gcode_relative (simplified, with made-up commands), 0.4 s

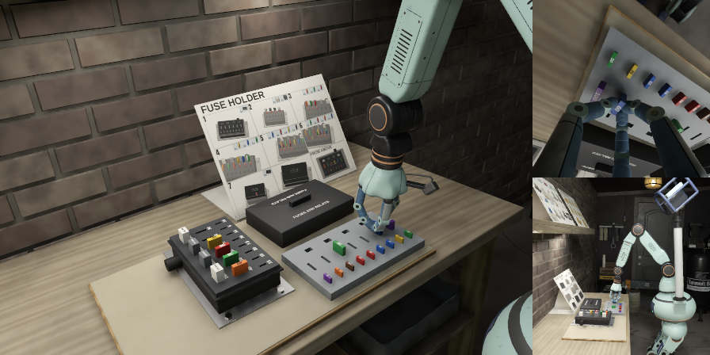R 392 2 54, 10 1 -99, -10 100 0, 3, tips 0 -13 145, 3 6 145, -7 5 145. Base. Camera -175 546 555, 80 -41 -44, -48 -87 -6

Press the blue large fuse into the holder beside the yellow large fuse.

G91 G1 X0.1 Y0.6 Z8.9 A0.0 B0.0 C0.0 S32.0
